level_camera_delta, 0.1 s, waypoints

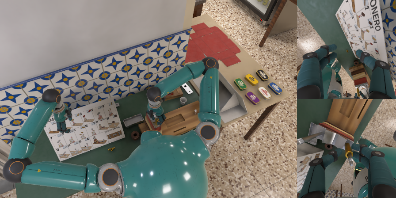R 34 1091 622, 6 100 -2, 81 -6 -58, 23, tips 0 -20 145, 12 21 146, -12 21 146. L -414 993 542, -1 100 0, 10 0 99, 47, tips 0 33 145, 12 -32 146, -12 -32 146. Base. Camera 1336, -1 82 57, 100 1 0

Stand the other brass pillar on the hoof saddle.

R500499500500500500505t500497500i500502500m500501500 L501500500500501500499t500500500i500500500m500500500 B500500500
